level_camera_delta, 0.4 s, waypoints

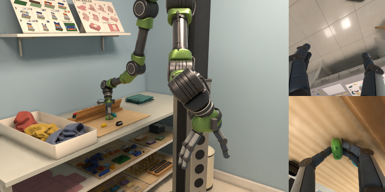R -270 602 1875, 0 100 0, -21 0 98, 21, tips 0 -19 144, 12 19 146, -12 19 147. L 176 361 717, 0 100 0, 94 0 34, 126, tips 0 75 145, 12 -74 147, -12 -74 147. Base. Camera 632, 0 23 97, 100 1 0

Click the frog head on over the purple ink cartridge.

R499455509500527500485t500529485i500477490m500475489 L500500500500500500500 B500500500
